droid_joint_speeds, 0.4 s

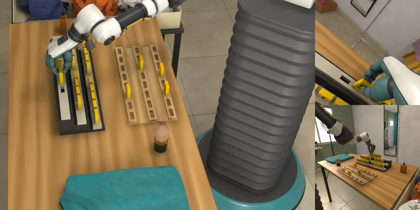R joints 25 33 59 7 -55 38, 508 -593 133, 1 -3 -100, 68 -73 3, 6, tips 15 36 125, 23 58 126, 6 57 126, -10 43 56, -22 42 51. Torso joints 437. Base. Camera 1541 267 1322, -64 -30 -71, -48 87 6

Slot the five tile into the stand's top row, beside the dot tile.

[0.02, -0.02, -0.09, -0.02, 0.07, 0.00, 1.00, 0.000, 0.000, 0.000, 0.000, 0.000, 0.000, 0.000, 0.000, 0.000, 0.000, 0.000, 0.000, 0.000, 0.000, 0.000, 0.000, 0.000, 0.000, 0.000]
